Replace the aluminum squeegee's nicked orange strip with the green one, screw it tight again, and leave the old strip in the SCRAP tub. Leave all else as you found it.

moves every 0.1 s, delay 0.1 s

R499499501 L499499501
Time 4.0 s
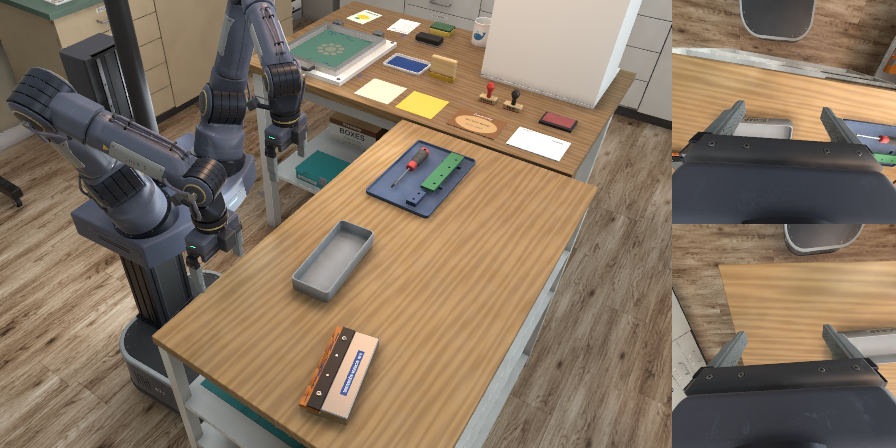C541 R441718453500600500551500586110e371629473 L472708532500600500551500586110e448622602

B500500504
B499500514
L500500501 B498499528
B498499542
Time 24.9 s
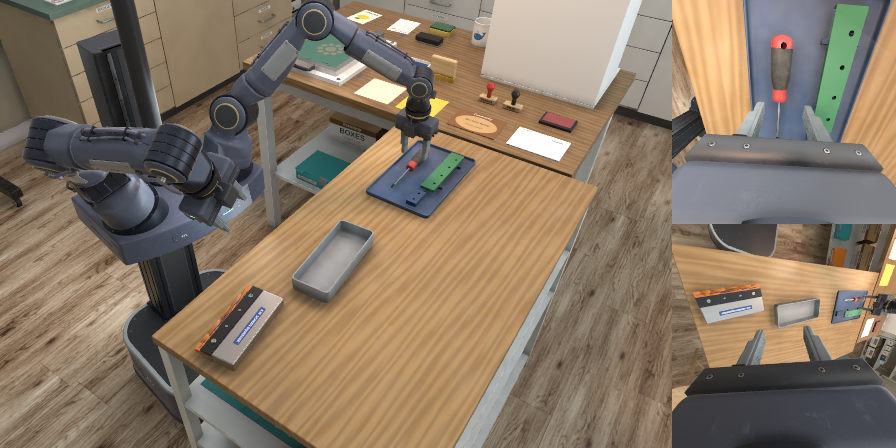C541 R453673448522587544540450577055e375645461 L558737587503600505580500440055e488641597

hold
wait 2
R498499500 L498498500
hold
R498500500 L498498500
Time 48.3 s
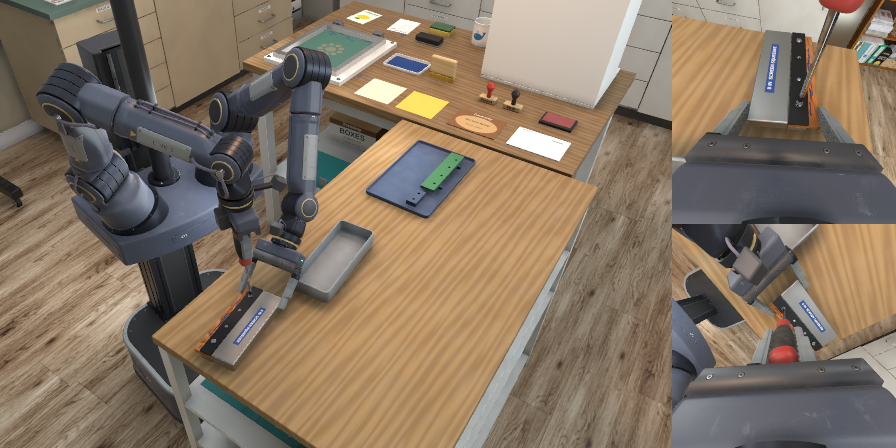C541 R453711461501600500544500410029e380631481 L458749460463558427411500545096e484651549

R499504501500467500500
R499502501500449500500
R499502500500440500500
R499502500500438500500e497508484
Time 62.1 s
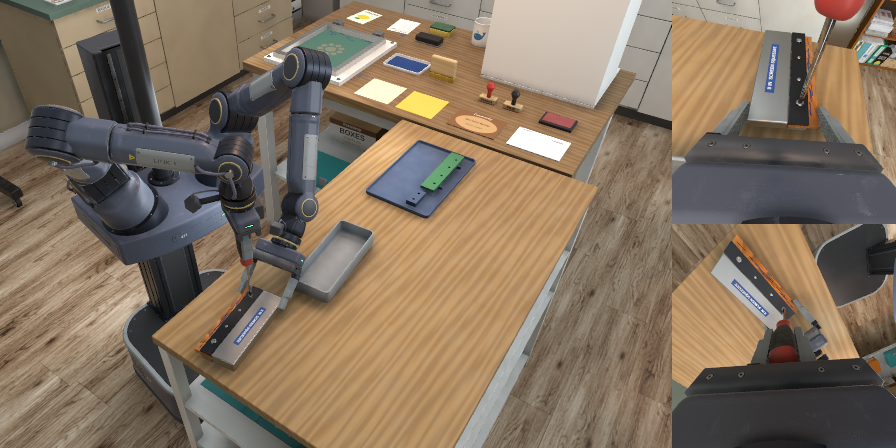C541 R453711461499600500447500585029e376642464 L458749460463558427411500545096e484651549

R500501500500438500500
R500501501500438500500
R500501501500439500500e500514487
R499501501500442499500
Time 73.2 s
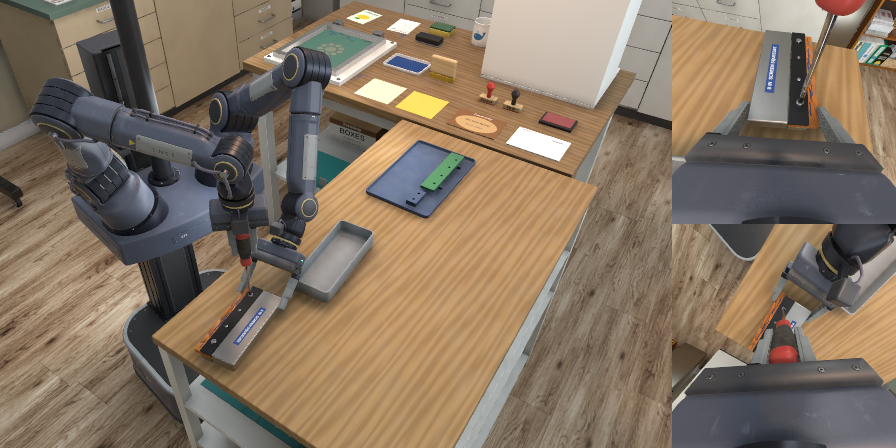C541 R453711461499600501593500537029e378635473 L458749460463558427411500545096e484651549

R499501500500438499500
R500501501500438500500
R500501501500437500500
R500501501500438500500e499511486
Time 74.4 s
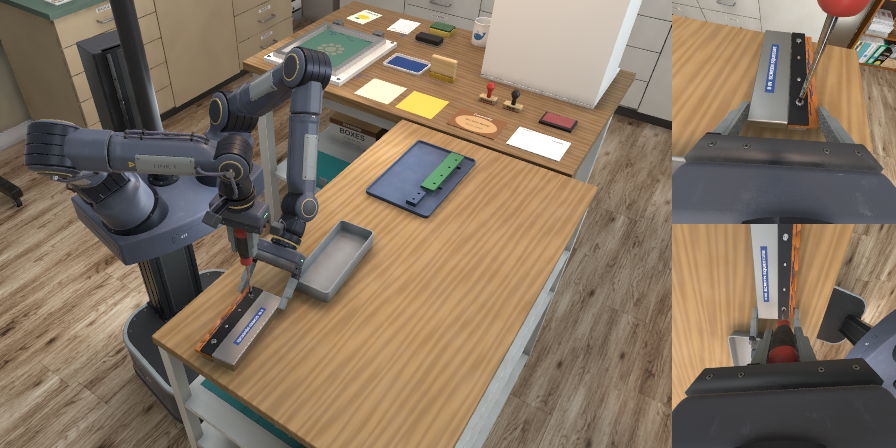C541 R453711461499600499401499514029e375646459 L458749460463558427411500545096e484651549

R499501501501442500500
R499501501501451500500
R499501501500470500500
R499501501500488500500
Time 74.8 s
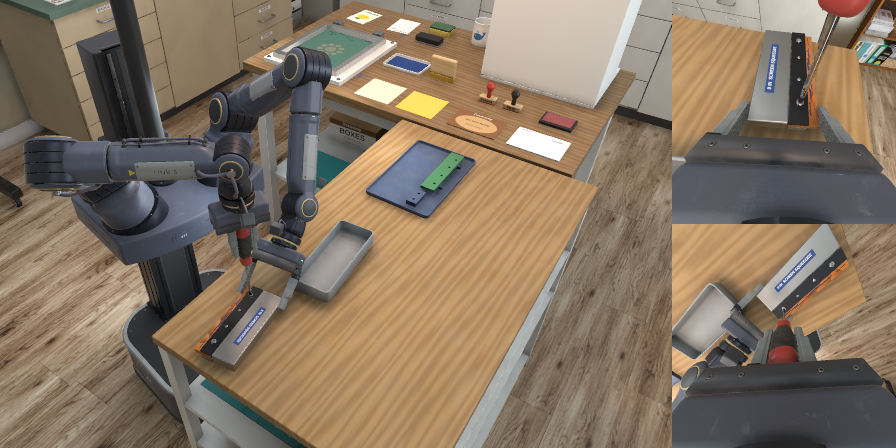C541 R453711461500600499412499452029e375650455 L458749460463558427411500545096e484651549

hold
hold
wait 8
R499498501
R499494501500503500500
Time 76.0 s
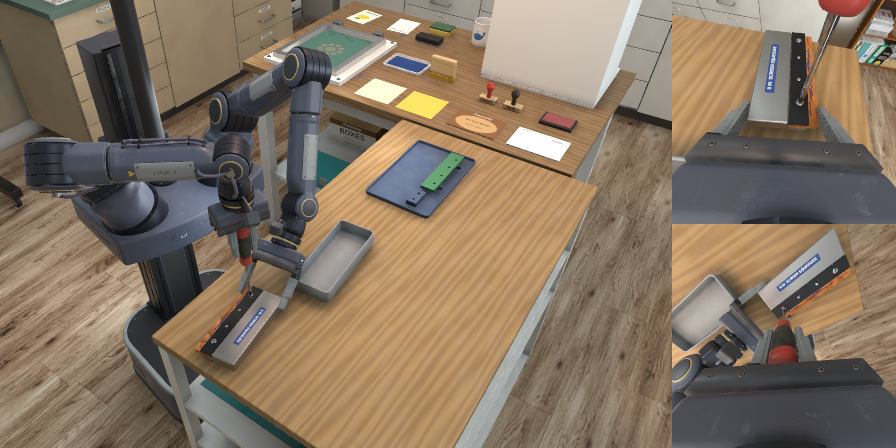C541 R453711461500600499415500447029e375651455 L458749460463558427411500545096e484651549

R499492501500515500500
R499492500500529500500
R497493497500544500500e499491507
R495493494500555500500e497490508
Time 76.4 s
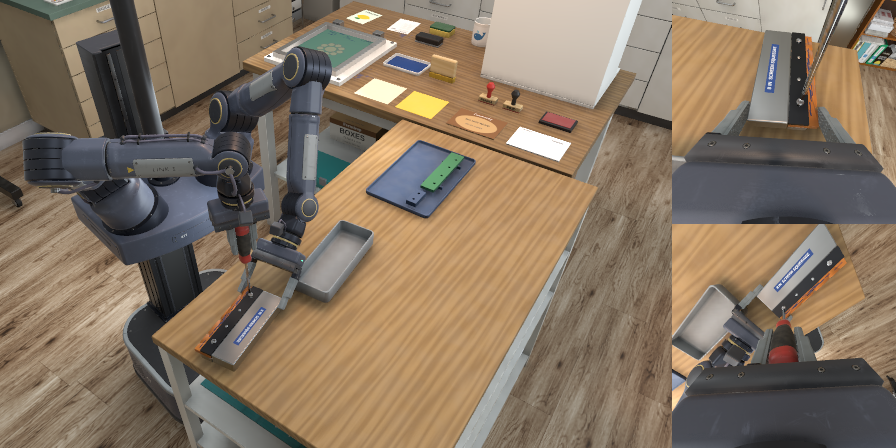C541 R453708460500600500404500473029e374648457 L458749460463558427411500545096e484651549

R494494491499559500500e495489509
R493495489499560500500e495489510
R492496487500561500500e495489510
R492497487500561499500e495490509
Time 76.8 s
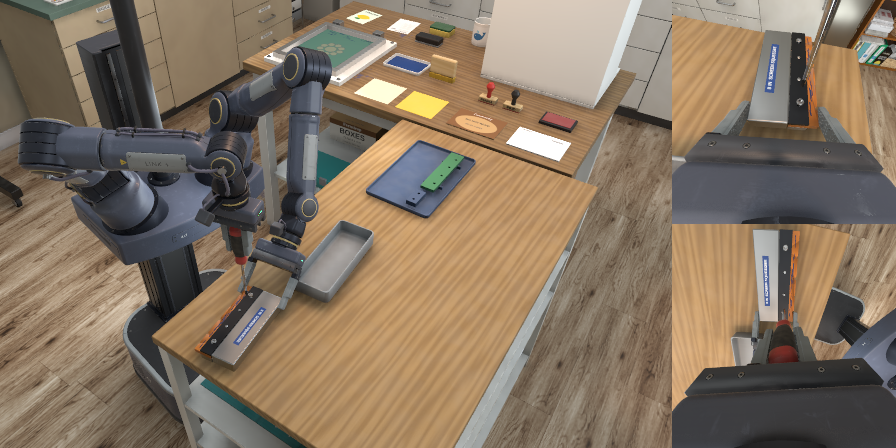C541 R451707457500600499410500544029e373644460 L458749460463558427411500545096e484651549

R492497487499561499500e496491509
R492497488500560500500e498493508
R493497488500560500500e499493508
R493498487500560500500e499493507
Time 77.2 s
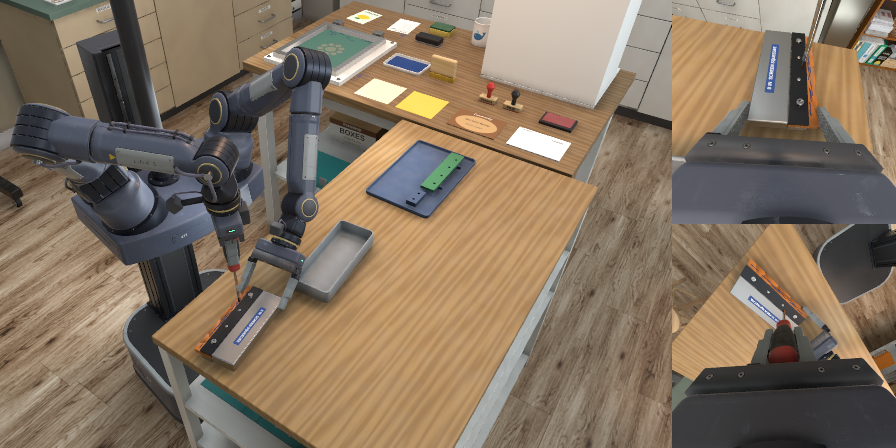C541 R448706451500600499476500597029e371640464 L458749460463558427411500545096e484651549

R492499487500559500500e500494507
R492499487500561500500e500495507
R493498488500561500500e501496506
R493498487499560500500e501496505
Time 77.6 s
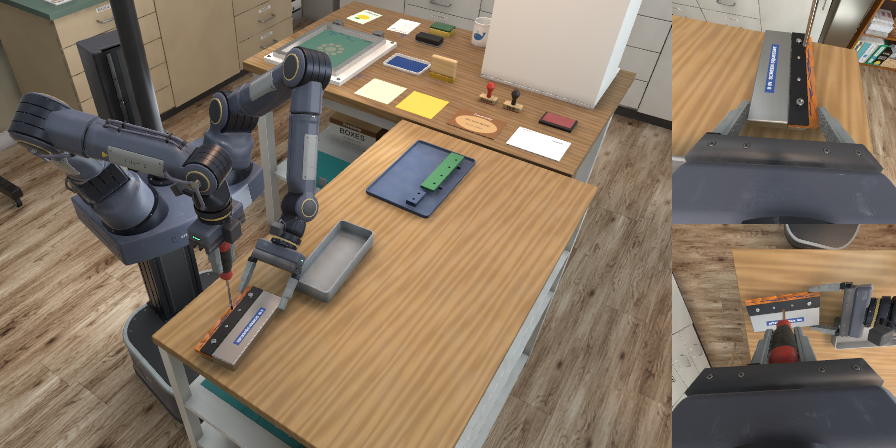C541 R445705445500600500558500581029e370637468 L458749460463558427411500545096e484651549

R493499487499561499500
R493500487500560499500
R492500487500560499500
R493500487500560500500
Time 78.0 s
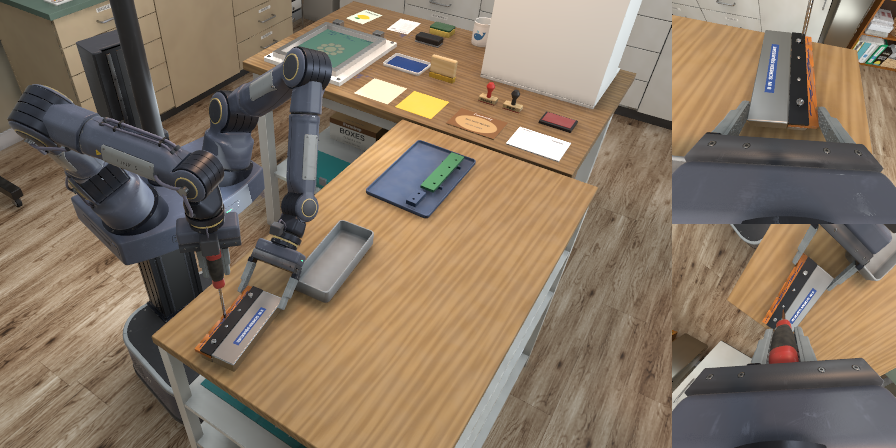C541 R442705439500600499600500508029e370635470 L458749460463558427411500545096e484651549

R492500486500561500500
R493501486500561500500
R493502487500560500500e504500501
R493503489500560500500e504501500
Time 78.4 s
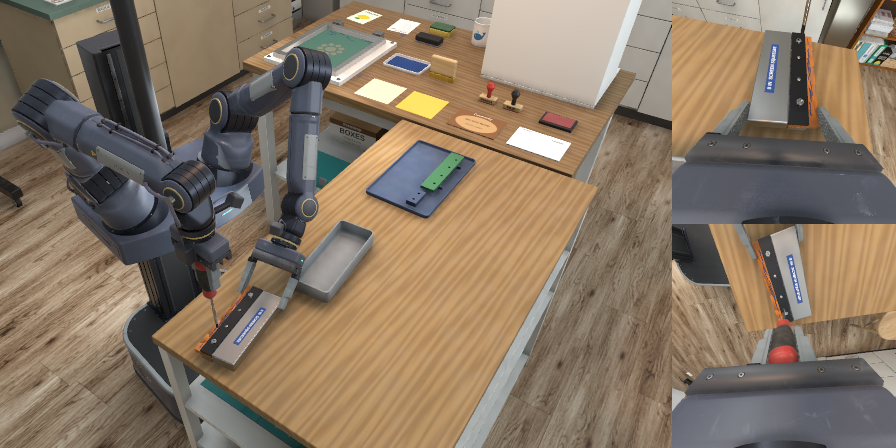C541 R439706433500600500571500429029e372634472 L458749460463558427411500545096e484651549

R494503492500558499500
R497502496499555499500
R499501500499535500500
R499500501500517500500
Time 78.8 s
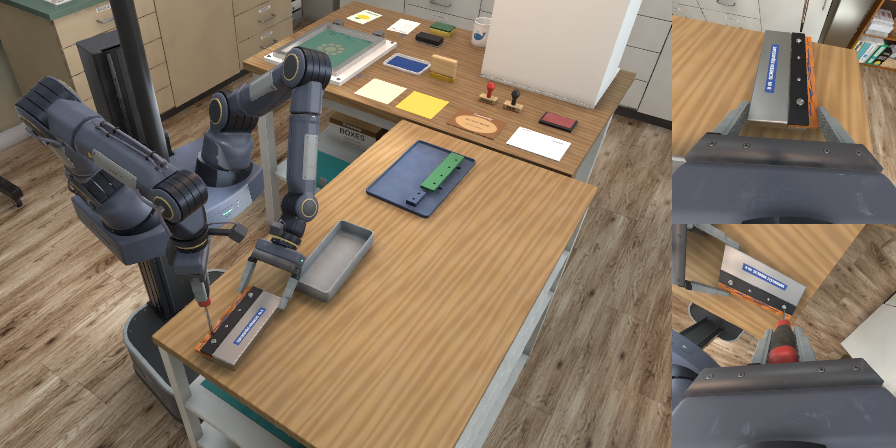C541 R437707430501600500497500400029e373633474 L458749460463558427411500545096e484651549

hold
R499499501500501500500
hold
R500499501
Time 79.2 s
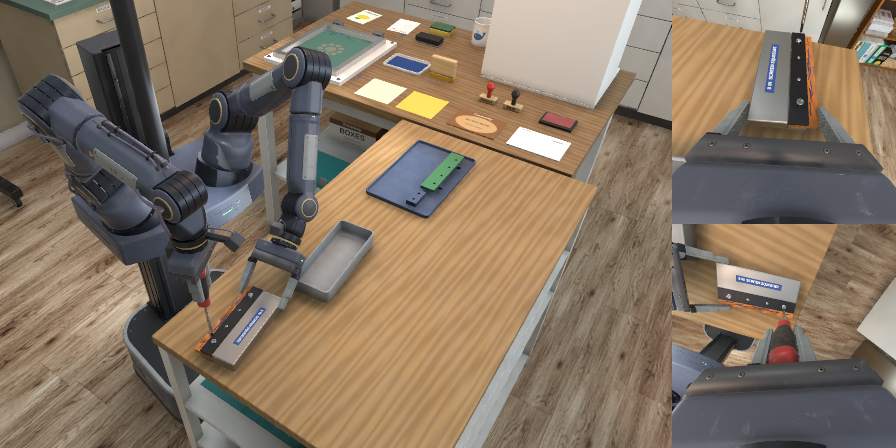C541 R437708430500600499482500402029e374633474 L458749460463558427411500545096e484651549

hold
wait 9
R499501501
R499504500
R499506500
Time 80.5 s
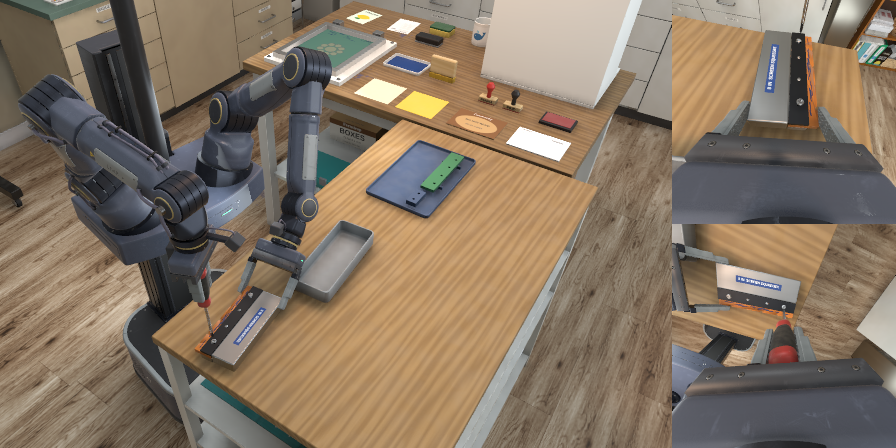C541 R437708429500600499482499402029e374633474 L458749460463558427411500545096e484651549

R500507500
R500507501
R499507501500496500500
R499504501500478500500
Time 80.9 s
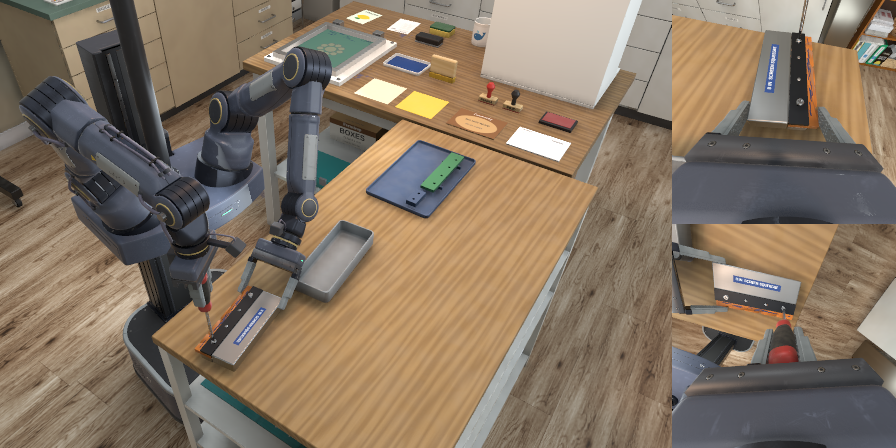C541 R437711429500600500482500402029e374634473 L458749460463558427411500545096e484651549

R499503501500458500500
R499503501500445500500
R499503501500441500500e494507489
R499503501500438500500
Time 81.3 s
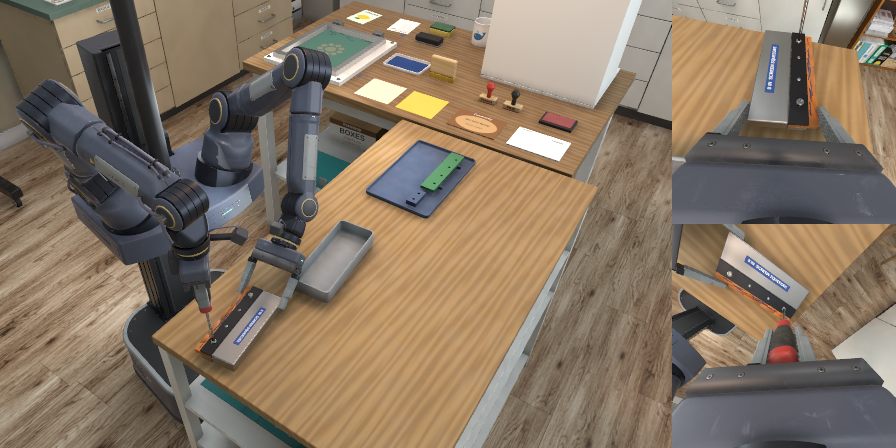C541 R437711429501600500541500409029e372635471 L458749460463558427411500545096e484651549

R499503501500438500500
R499503501500438500500
R499502501500439500500
R499502501500439500500e495508489
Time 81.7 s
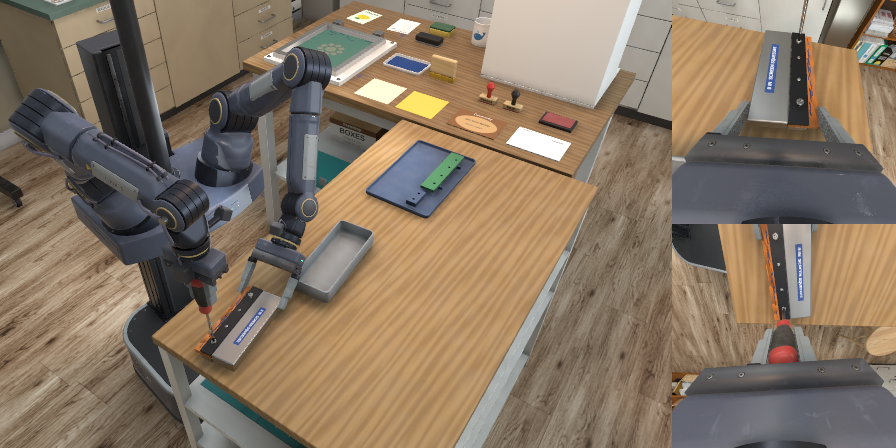C541 R437712429500600501596500472029e370637467 L458749460463558427411500545096e484651549

R499502501500437500500
R499502500500437499500
R499502500500439499500
R499502501499438500500
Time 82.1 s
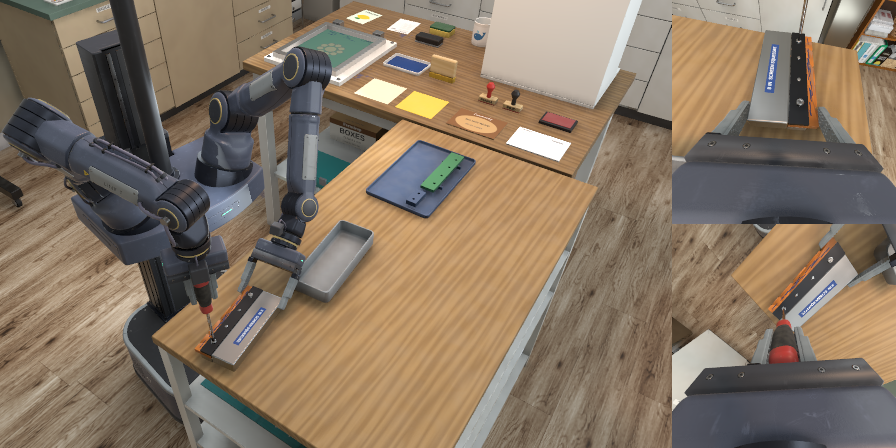C541 R437712429500600501589499546029e368639464 L458749460463558427411500545096e484651549

R500502501499437500500e495510489
R500502501499437500500
R499502500500438499500
R499502500500438499500
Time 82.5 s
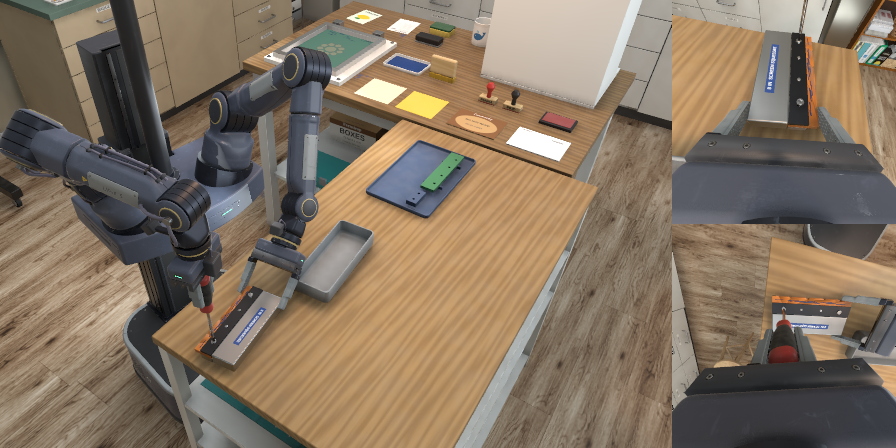C541 R437712429499600501521500598029e366643461 L458749460463558427411500545096e484651549

R500502500500438500500
R500502501499439500500e497512489
R499502501500439499500
R499502501500438499500
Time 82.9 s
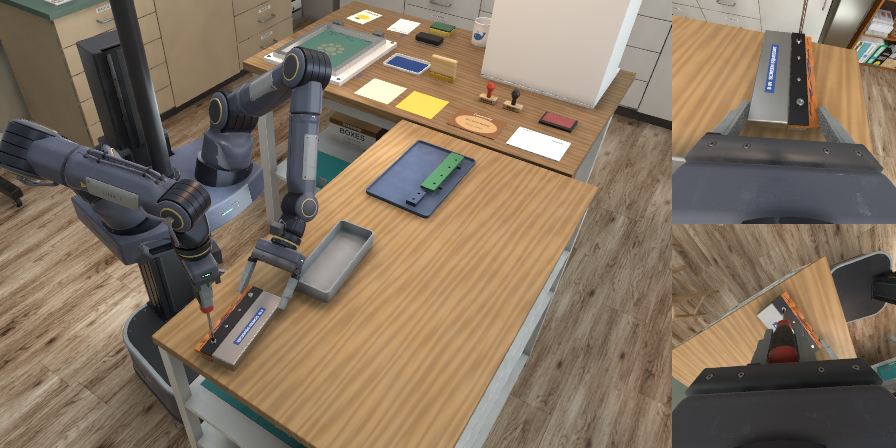C541 R437712429499600500439499580029e365646458 L458749460463558427411500545096e484651549

R499502501500440500500
R500502501500441500500
R499502501500447500500e497512490
R499502501500466500500
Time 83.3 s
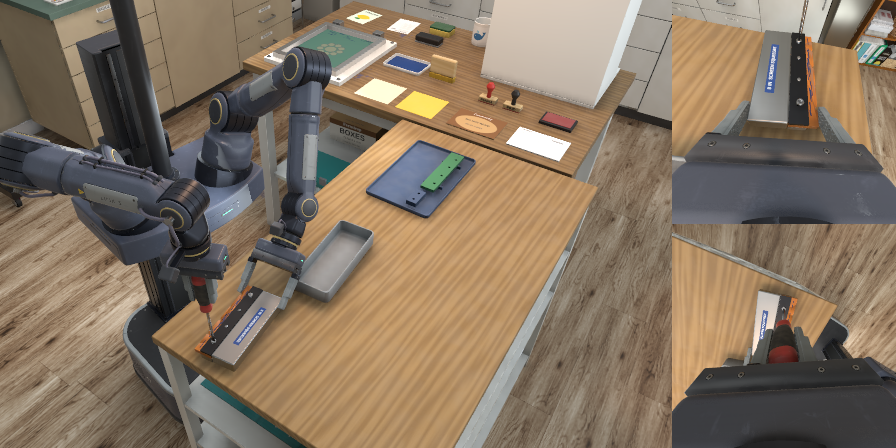C541 R437712429499600500400499496029e363650454 L458749460463558427411500545096e484651549

hold
R499502501500497500500
hold
hold
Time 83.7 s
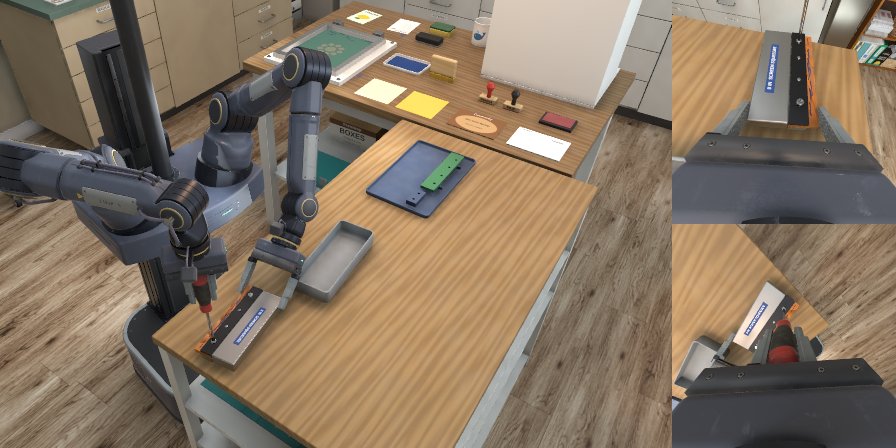C541 R437712429500600500403500476029e362651453 L458749460463558427411500545096e484651549

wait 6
R500498501
R500495501500502500500
R500493501500514500500
R499494502500529500500
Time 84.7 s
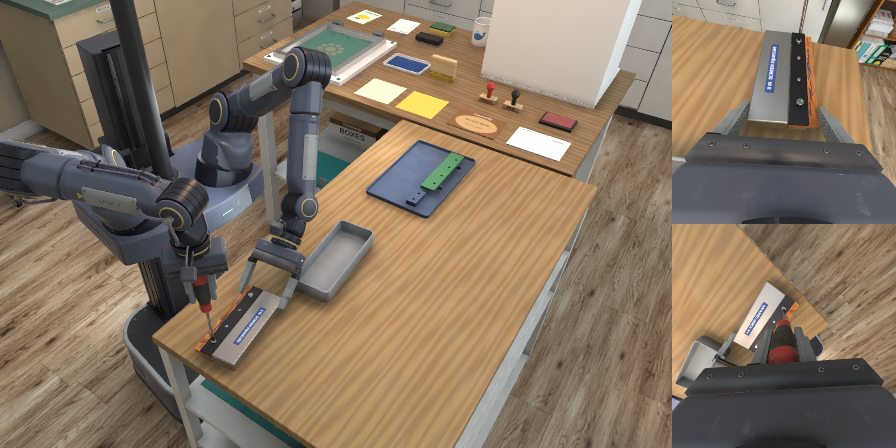C541 R437710429500600500401500483029e362651453 L458749460463558427411500545096e484651549

R499496502500545500500
R499498501500555501500
R500498501500559501500e506493506
R500499501500562500500
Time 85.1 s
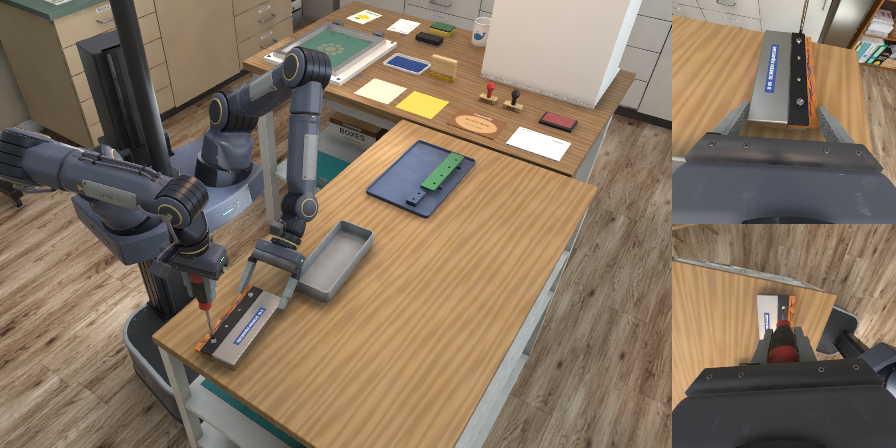C541 R437710429499600500410499543029e363647456 L458749460463558427411500545096e484651549

R499499501499561500500
R499499502500560500500
R500499502500560500500e505495506
R500499501500561500500
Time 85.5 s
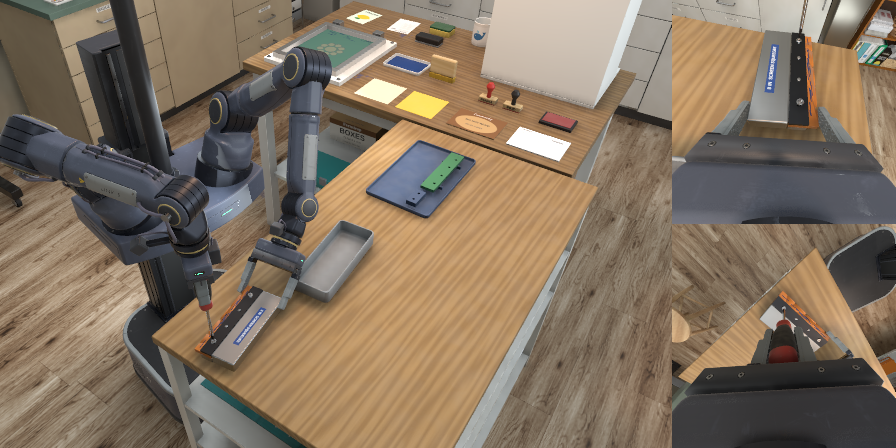C541 R437710429500600500485500599029e365643460 L458749460463558427411500545096e484651549

R500499501500562500500
R500498501500560500500
R500499501500560500500
R499499501500561500500
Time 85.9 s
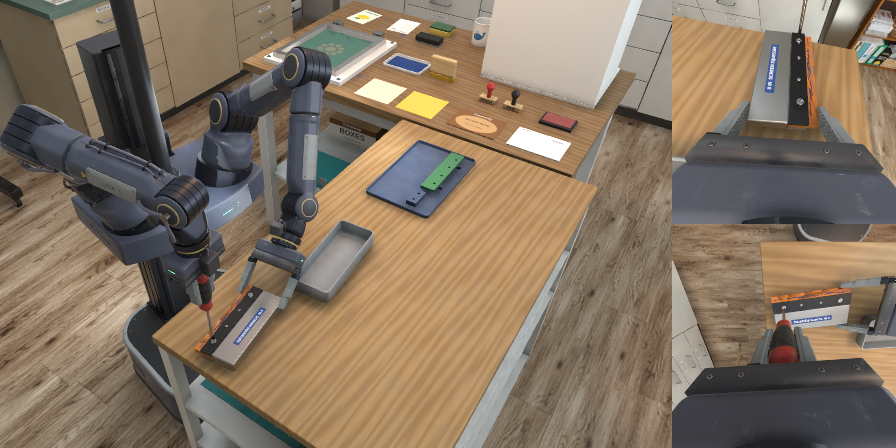C541 R437710429500600500558500582029e367641463 L458749460463558427411500545096e484651549

R499499501500562500500e505496505
R499499501500562500500
R500499501500561500500
R500499501500562500500
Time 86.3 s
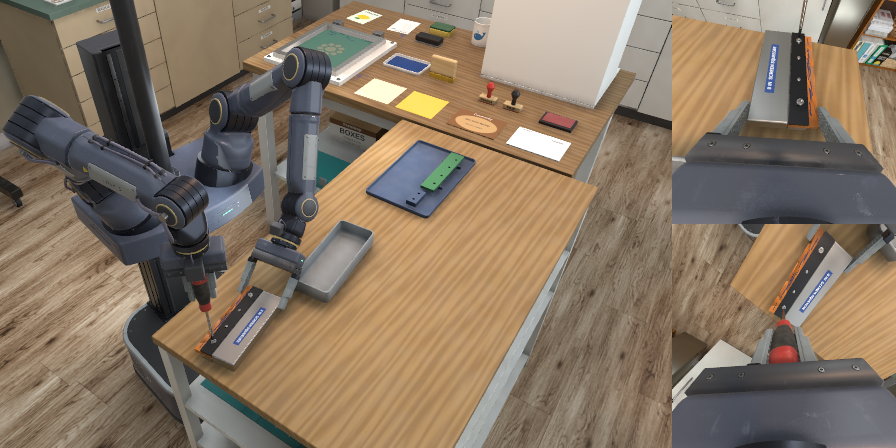C541 R437710429500600501600500496029e369638467 L458749460463558427411500545096e484651549

R500499501500561500500
R499499501500561500500
R499499501500561500500e505496506
R500499501500559500500
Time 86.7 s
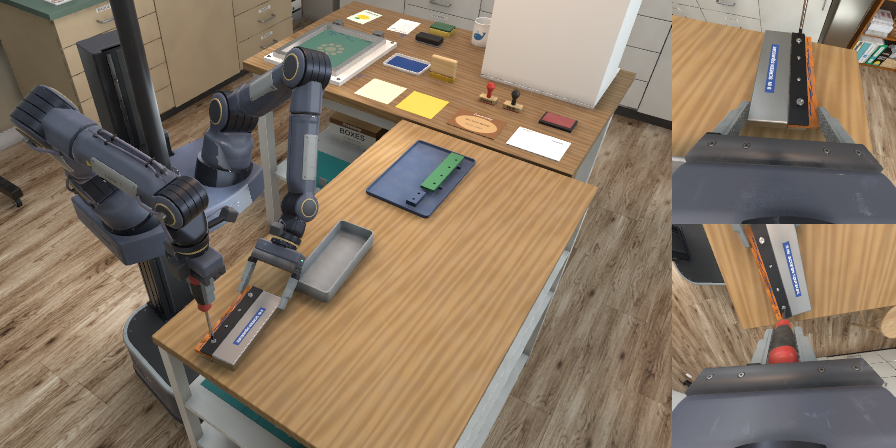C541 R437710429500600500562500422029e372635470 L458749460463558427411500545096e484651549

R500501501500550500500
R500502501500535500500
R499504501500513500500
R499505501499490500500
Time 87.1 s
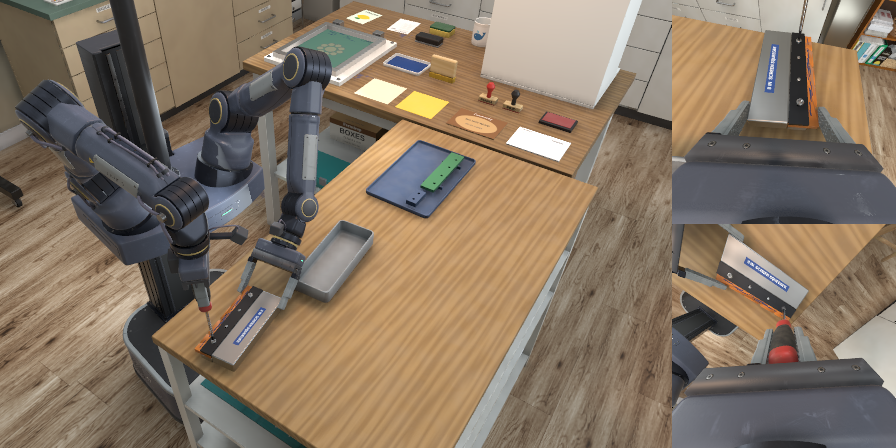C541 R437711429501600500516500401029e373634472 L458749460463558427411500545096e484651549

R499504501499466500500
R499502501500450500500
R499502501500440500500e494508488
R499502501500439500500
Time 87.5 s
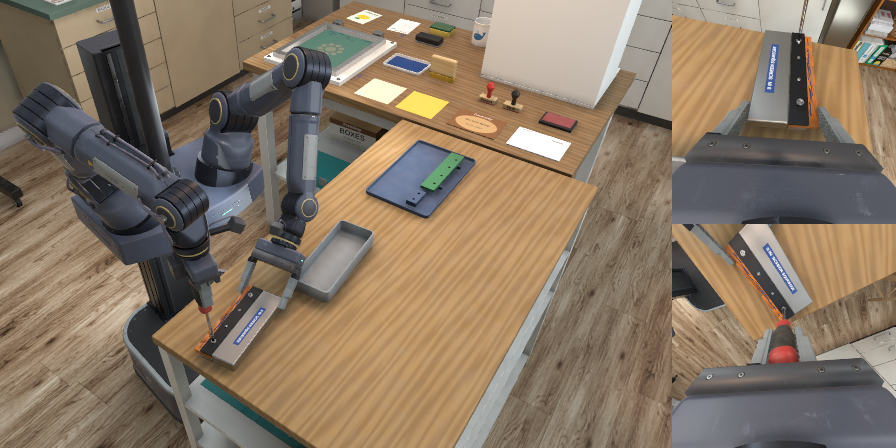C541 R437712429500600500570500429029e371636469 L458749460463558427411500545096e484651549

R499502501500438500500
R499502501500438500500
R499502501500437500500
R499501500500437500500
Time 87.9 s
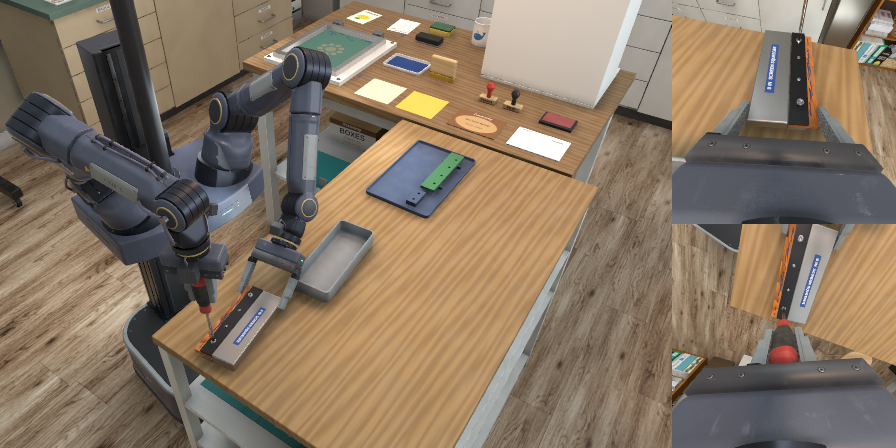C541 R437712429500600501600500496029e370638467 L458749460463558427411500545096e484651549

R499501500500437500500e495510488
R499501501500438500500
R499501501500437499500
R500501501500437499500
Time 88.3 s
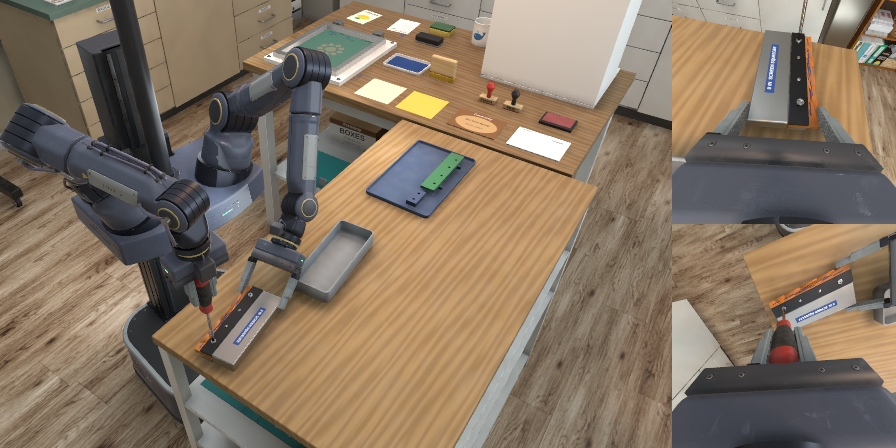C541 R437712429500600501558500582029e367641463 L458749460463558427411500545096e484651549

R500501501500438500500
R500501501500438500500e496510489
R499501501500437499500
R499501501500439499500
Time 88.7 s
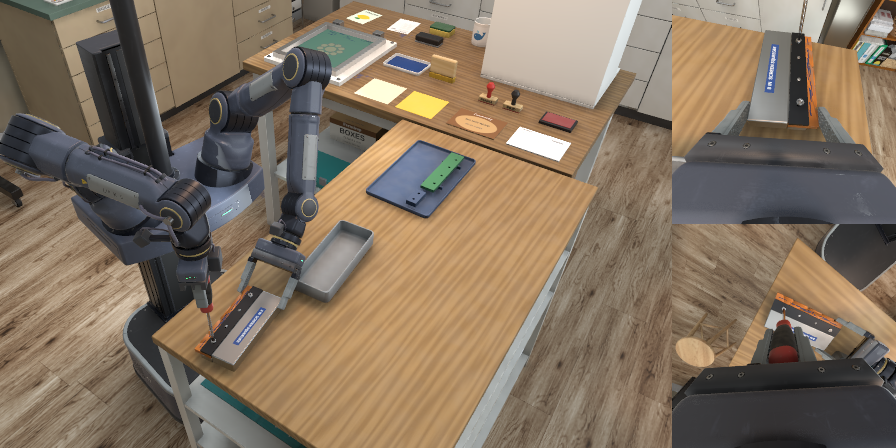C541 R437711429499600500485499599029e366643460 L458749460463558427411500545096e484651549

R500501501500438499500
R500501501500438500500e497513489
R500501501500438500500
R499501501500439499500
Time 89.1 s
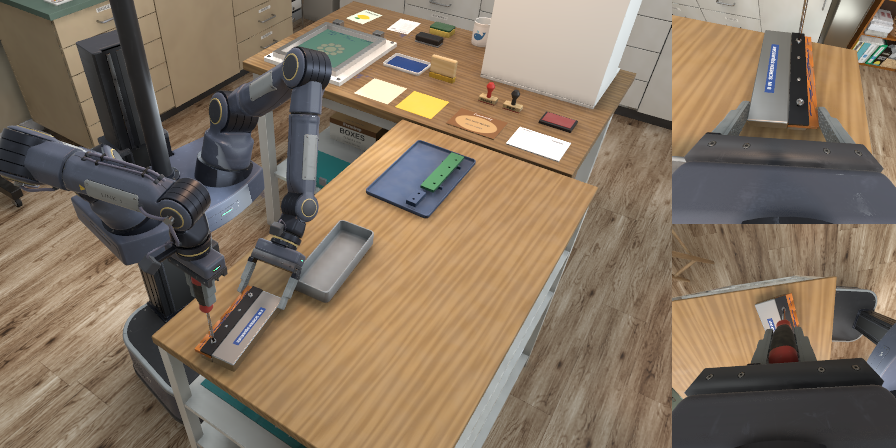C541 R437711429499600500414499551029e364647457 L458749460463558427411500545096e484651549

R499501501500444499500
R500501501500449500500
R500501501500469500500
hold
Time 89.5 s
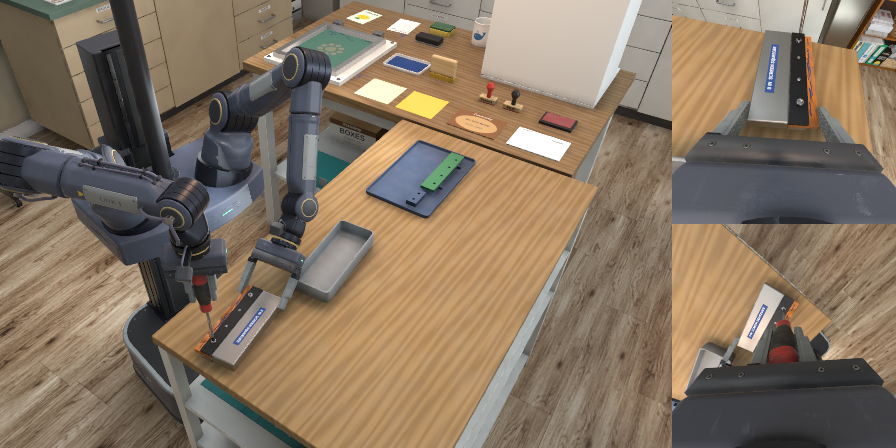C541 R437711429499600499403499477029e362651453 L458749460463558427411500545096e484651549

hold
R499501501500499500500
hold
hold
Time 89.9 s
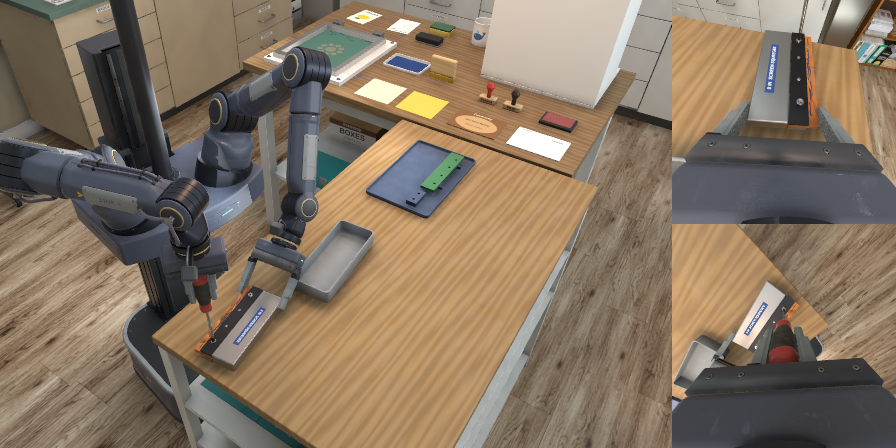C541 R437711429500600499403500475029e362651453 L458749460463558427411500545096e484651549

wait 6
R500498501
R500495501500502500500
R500493501500514500500e502500500
R499493501500530500500e502497502
R499496501500545500500e503494505
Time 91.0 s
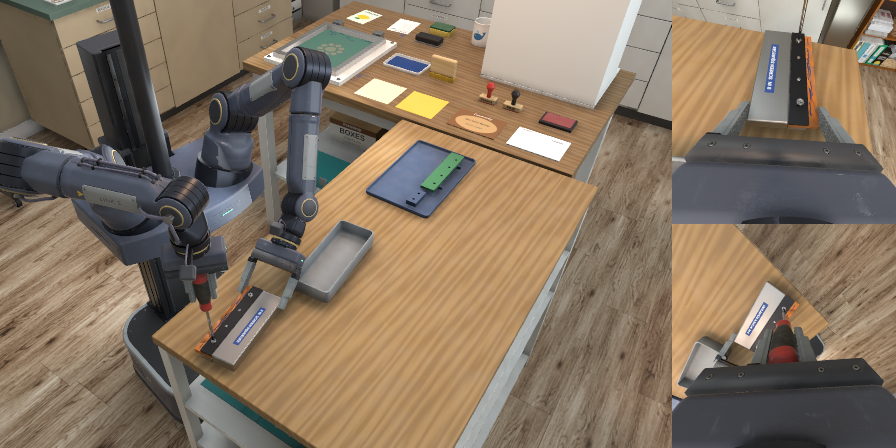C541 R437710429500600500401500488029e362650454 L458749460463558427411500545096e484651549

R499498501500556500500e505491507
R500499502500559500500
R500499501500561500500
R500498502500562501500
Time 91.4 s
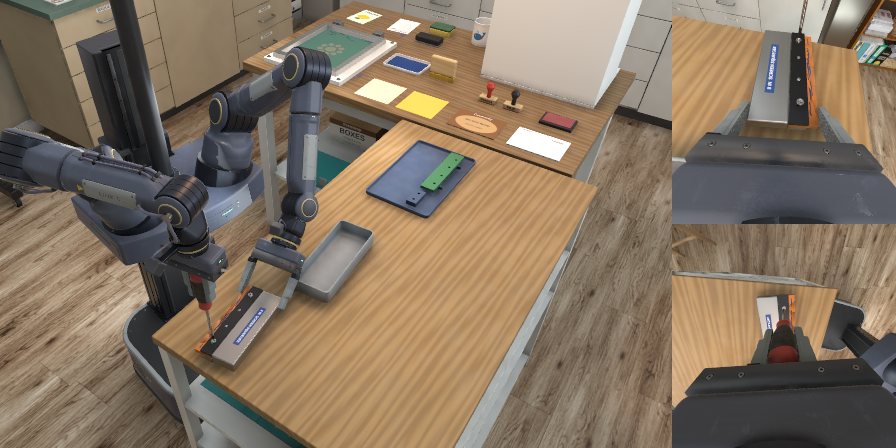C541 R437710429500600500415500552029e363647456 L458749460463558427411500545096e484651549

R500498501500561500500e505494506
R499499501500561500500
R498500501500561500500
R500499502500561500500
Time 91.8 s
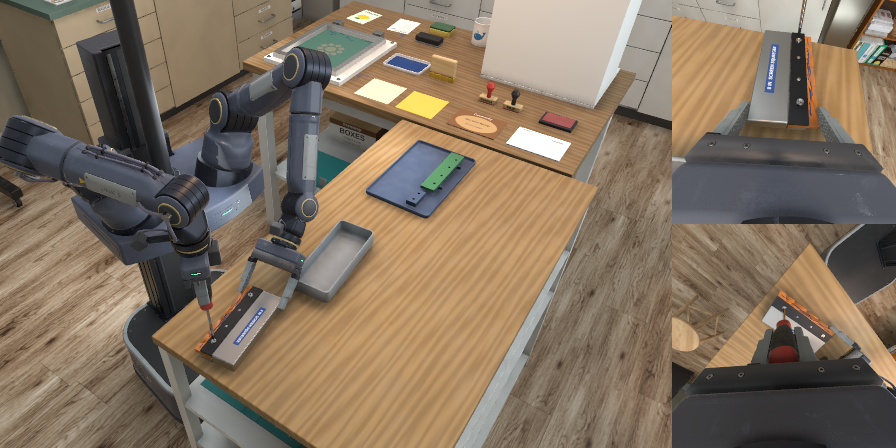C541 R437709429500600500496500600029e366642461 L458749460463558427411500545096e484651549

R500499502500561500500
R500498501500561500500
R499499501500562500500e505496505
R500499501500562500500
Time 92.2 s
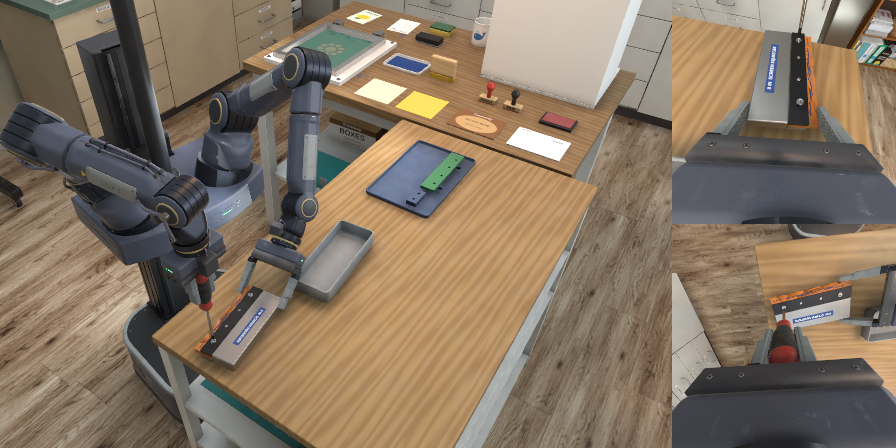C541 R437709429500600501574500568029e368639464 L458749460463558427411500545096e484651549

R500499501500562500500
R500498501500563500500
R499499501500562500500
R499499501500562500500
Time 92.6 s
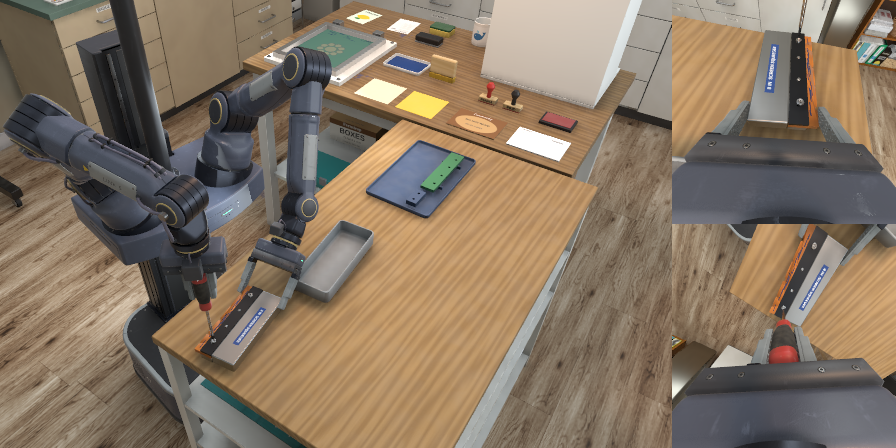C541 R437709429500600500600500497029e369638467 L458749460463558427411500545096e484651549

R500499501500561500500e506497505
R500499501500560500500
R499500501500559500500
R499501501500548500500
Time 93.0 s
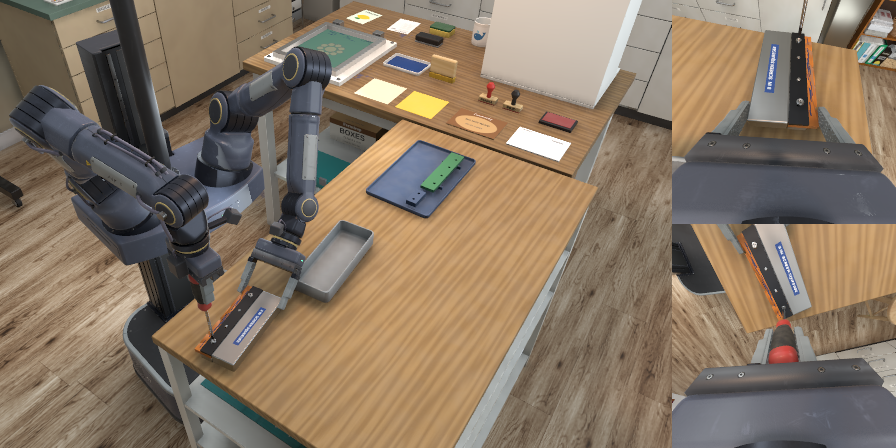C541 R437710429501600500553500415029e372635471 L458749460463558427411500545096e484651549

R500502501500535500500
R500504501500513500500
R499506501500491500500
R499504501500467500500
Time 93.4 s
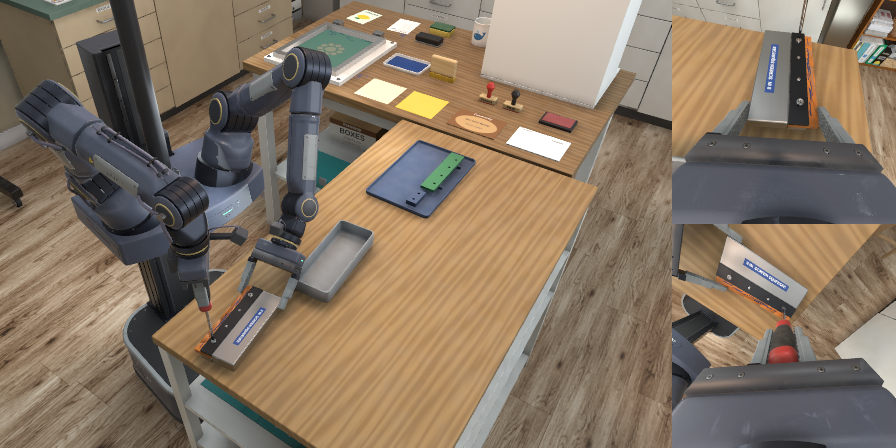C541 R437711429501600500516500401029e373634472 L458749460463558427411500545096e484651549

R499501501500449500500
R499501501500439500500e494507489
R499501501500438500500
R499501501500438500500
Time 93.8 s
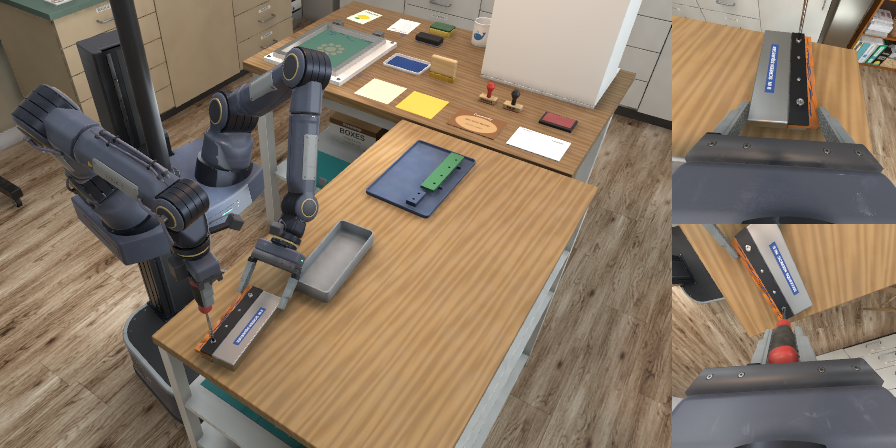C541 R437711429500600501578500437029e371637468 L458749460463558427411500545096e484651549

R499501501500438500500
R499501501500438500500
R499501501500438500500e495509489
R499501501500437499500
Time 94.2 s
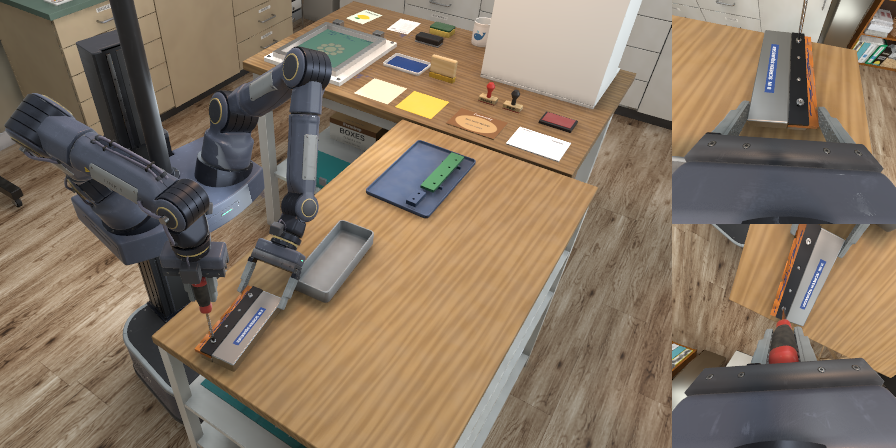C541 R437711429500600501598500518029e369639465 L458749460463558427411500545096e484651549

R499501500500437499500
R500501501500438500500
R500501501499438500500
R500501501500437500500e495511488
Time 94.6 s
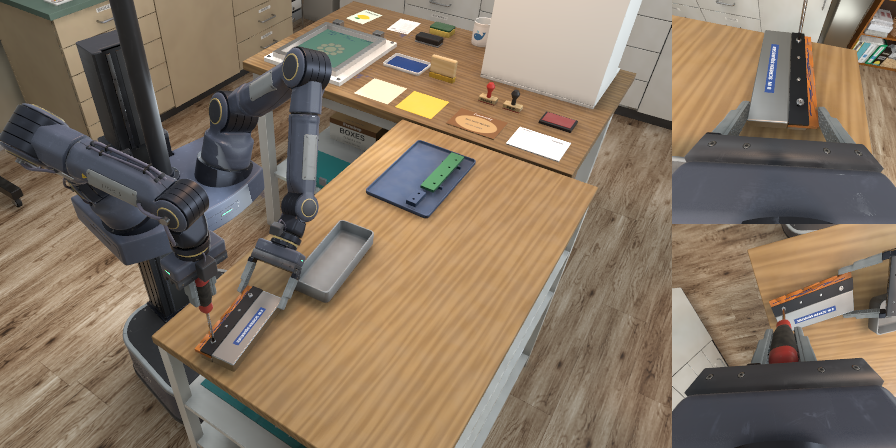C541 R437711429499600501549500587029e367642462 L458749460463558427411500545096e484651549

R499501500500437499500
R499501500500437499500
R500501501500437499500
R500501501500437500500
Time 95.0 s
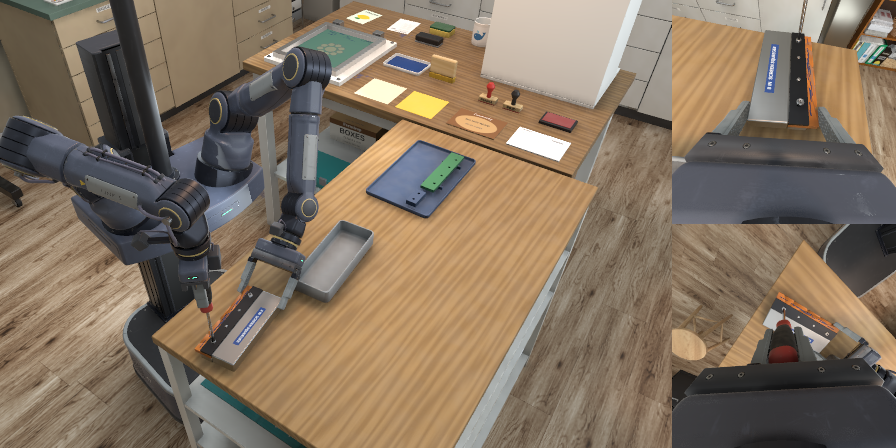C541 R437711429499600500464499593029e365645458 L458749460463558427411500545096e484651549

R500501501500438500500e497512489
R500501501500438499500
R499501501500438499500
R500501501500443500500
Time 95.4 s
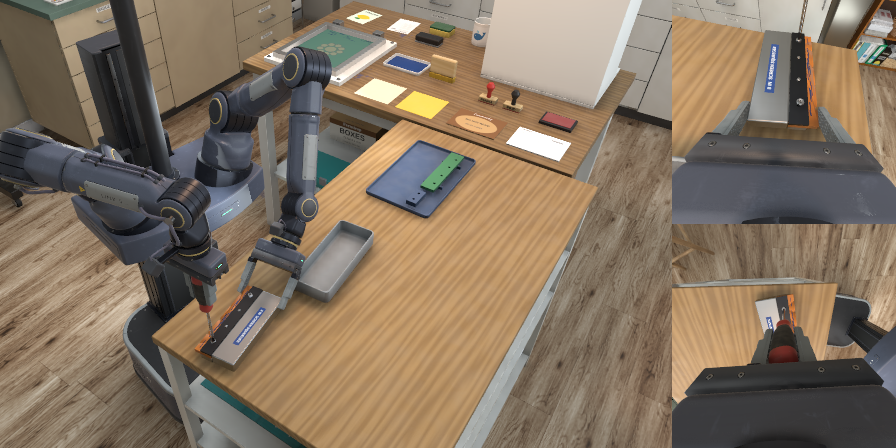C541 R437711429499600500406499533029e363649455 L458749460463558427411500545096e484651549

R500501501500450500500e498512491
R499501501500469500500
R499501501500487499500
hold
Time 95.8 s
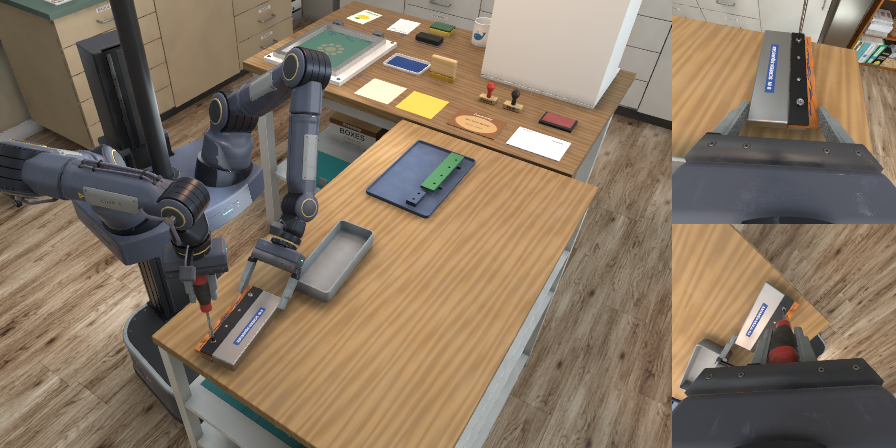C541 R437711429500600499403499476029e362651453 L458749460463558427411500545096e484651549

R500501501500499500500
hold
hold
hold
